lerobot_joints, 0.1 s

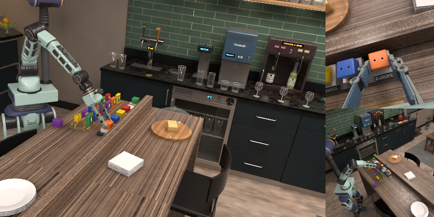R joints 5 36 32 100 -22 15 -3, 634 263 78, 47 36 -81, 62 -78 1, 47. Torso joints 450. Base. Camera 2030 -442 842, -73 57 -39, 57 81 12
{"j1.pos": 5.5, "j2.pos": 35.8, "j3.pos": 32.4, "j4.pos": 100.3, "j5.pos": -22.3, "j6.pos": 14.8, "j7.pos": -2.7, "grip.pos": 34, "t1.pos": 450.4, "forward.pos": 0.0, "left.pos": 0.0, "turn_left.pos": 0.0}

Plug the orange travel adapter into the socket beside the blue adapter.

{"j1.pos": 6.2, "j2.pos": 35.7, "j3.pos": 33.3, "j4.pos": 99.8, "j5.pos": -21.7, "j6.pos": 16.2, "j7.pos": -3.2, "grip.pos": 27, "t1.pos": 450.5, "forward.pos": -0.1, "left.pos": 0.0, "turn_left.pos": 0.0}
